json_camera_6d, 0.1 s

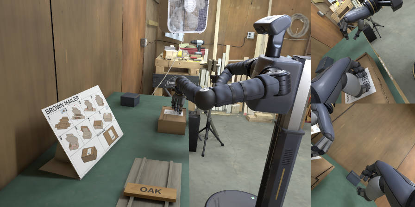R 191 -50 1613, -79 51 35, -60 -77 -23, 23, tips 15 28 124, 21 66 125, 4 65 126, -12 66 121, -28 68 109. L 150 46 1439, -7 96 26, -4 26 -96, 22, tips 15 -27 124, 21 -64 125, 4 -65 124, -13 -68 122, -28 -69 109. Base. Camera 579, 6 -95 -31
{"right": {"position": [0.191, -0.050, 1.613], "rotation": [-0.153, 0.391, -0.907, -0.598, -0.767, -0.230], "gripper": 0.023, "thumb": [0.015, 0.028, 0.124], "index": [0.021, 0.066, 0.125], "middle": [0.004, 0.065, 0.126], "ring": [-0.012, 0.066, 0.121], "little": [-0.028, 0.068, 0.109]}, "left": {"position": [0.150, 0.046, 1.439], "rotation": [0.997, 0.080, -0.023, -0.043, 0.260, -0.965], "gripper": 0.022, "thumb": [0.015, -0.027, 0.124], "index": [0.021, -0.064, 0.125], "middle": [0.004, -0.065, 0.124], "ring": [-0.013, -0.068, 0.122], "little": [-0.028, -0.069, 0.109]}, "base": [0.000, 0.000, 0.000]}

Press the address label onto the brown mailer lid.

{"right": {"position": [0.190, -0.050, 1.613], "rotation": [-0.153, 0.391, -0.907, -0.599, -0.767, -0.230], "gripper": 0.023, "thumb": [0.015, 0.027, 0.124], "index": [0.021, 0.066, 0.125], "middle": [0.004, 0.065, 0.126], "ring": [-0.012, 0.066, 0.121], "little": [-0.028, 0.068, 0.109]}, "left": {"position": [0.148, 0.058, 1.438], "rotation": [0.997, 0.076, -0.024, -0.048, 0.331, -0.942], "gripper": 0.026, "thumb": [0.015, -0.027, 0.125], "index": [0.021, -0.069, 0.127], "middle": [0.004, -0.068, 0.126], "ring": [-0.013, -0.067, 0.122], "little": [-0.028, -0.069, 0.109]}, "base": [0.000, 0.000, 0.000]}
